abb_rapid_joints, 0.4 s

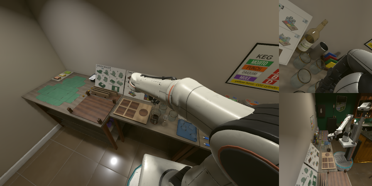R joints -40 0 117 -68 79 71, 496 171 284, -3 -16 -99, 81 -58 7, 0, tips 21 58 176, 33 74 178, 9 77 178, -14 58 90, -30 56 81. Torso joints 566. Base. Camera 21 178 816, 70 17 -69, 24 -97 0
MoveAbsJ [-40.0,-0.1,117.4,-68.4,79.5,71.1], vmax, fine, tool0;
g_MoveTo 0.0;
Set_thumb [21.2,58.2,176.3];
Set_index [33.3,73.7,178.1];
Set_middle [8.9,77.3,178.0];
Set_ring [-13.8,57.6,89.5];
Set_little [-30.0,56.4,81.1];
Set_torso [565.5];
Set_base [0.0,0.0,0.0];

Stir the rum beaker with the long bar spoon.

MoveAbsJ [-35.9,-2.9,120.4,-67.6,76.0,69.5], vmax, fine, tool0;
g_MoveTo 0.2;
Set_thumb [21.5,60.0,175.2];
Set_index [32.9,72.8,177.4];
Set_middle [8.9,77.0,177.9];
Set_ring [-13.8,57.6,89.4];
Set_little [-29.5,56.4,81.3];
Set_base [-0.1,-0.2,0.0];
